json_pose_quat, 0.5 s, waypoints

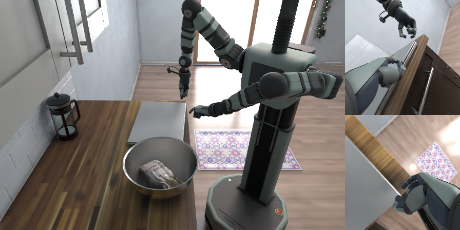R 225 -401 43, 58 49 -65, -50 -42 -76, 12, tips 14 22 91, 14 57 91, 5 37 62, -8 34 56. L 290 -229 20, 6 -33 -94, -17 93 -34, 0, tips 28 -66 79, 24 -93 102, 4 -34 54, -8 -31 50. Camera 1113 426 734, -59 -59 -55, -71 70 0
{"right": {"position": [0.225, -0.401, 0.043], "rotation": [0.380, -0.825, 0.380, -0.174], "gripper": 0.012, "thumb": [0.014, 0.022, 0.091], "index": [0.014, 0.057, 0.091], "middle": [0.005, 0.037, 0.062], "ring": [-0.008, 0.034, 0.056]}, "left": {"position": [0.290, -0.229, 0.020], "rotation": [0.017, -0.089, 0.981, -0.170], "gripper": 0.000, "thumb": [0.028, -0.066, 0.079], "index": [0.024, -0.093, 0.102], "middle": [0.004, -0.034, 0.054], "ring": [-0.008, -0.031, 0.050]}}

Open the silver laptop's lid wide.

{"right": {"position": [0.229, -0.397, 0.031], "thumb": [0.014, 0.022, 0.090]}, "left": {"position": [0.300, -0.247, 0.007], "ring": [-0.008, -0.031, 0.049]}}
